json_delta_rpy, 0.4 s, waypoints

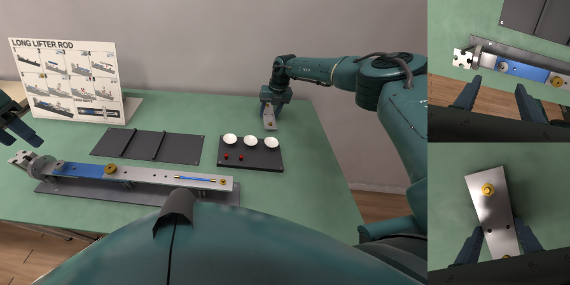R 607 -342 20, 0 0 -100, -27 -96 0, 53. L 416 368 206, 0 0 -100, -24 -97 0, 57. Base. Head -10 50. Camera 105 -13 485, 63 -11 -77, -17 -98 0

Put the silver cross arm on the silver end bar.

{"right": {"position": {"x": 0.0, "y": 0.0, "z": 4.0}, "grip": 0.36}, "left": {"position": {"x": 0.1, "y": 0.2, "z": 0.1}}, "base": {"forward": -0.1, "left": 0.0, "turn_left": 0.0}}
